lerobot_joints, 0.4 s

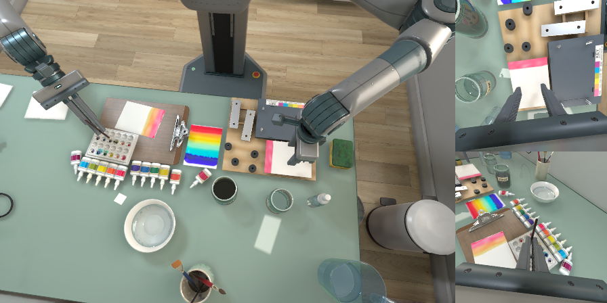R joints 97 71 -101 118 -92 42 3, 620 -286 113, 48 48 -73, 71 -70 0, 5. L joints 99 50 -101 100 -85 85 140, 615 311 75, 0 0 -100, -100 -1 0, 50. Torso joints 553. Base. Camera 863 145 770, -31 -5 -95, -12 99 -1
{"right_j1.pos": 97.1, "right_j2.pos": 70.9, "right_j3.pos": -101.0, "right_j4.pos": 118.2, "right_j5.pos": -92.1, "right_j6.pos": 42.1, "right_j7.pos": 2.6, "right_grip.pos": 4, "left_j1.pos": 99.4, "left_j2.pos": 49.7, "left_j3.pos": -101.2, "left_j4.pos": 99.9, "left_j5.pos": -84.7, "left_j6.pos": 84.9, "left_j7.pos": 139.9, "left_grip.pos": 39, "t1.pos": 553.3, "forward.pos": 0.0, "left.pos": 0.0, "turn_left.pos": 0.0}

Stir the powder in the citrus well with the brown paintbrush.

{"right_j1.pos": 96.9, "right_j2.pos": 70.7, "right_j3.pos": -100.8, "right_j4.pos": 117.1, "right_j5.pos": -91.1, "right_j6.pos": 42.1, "right_j7.pos": 1.3, "right_grip.pos": 0, "left_j1.pos": 99.4, "left_j2.pos": 49.7, "left_j3.pos": -101.2, "left_j4.pos": 99.9, "left_j5.pos": -84.7, "left_j6.pos": 84.9, "left_j7.pos": 139.9, "left_grip.pos": 39, "t1.pos": 553.3, "forward.pos": 0.0, "left.pos": 0.0, "turn_left.pos": 0.0}
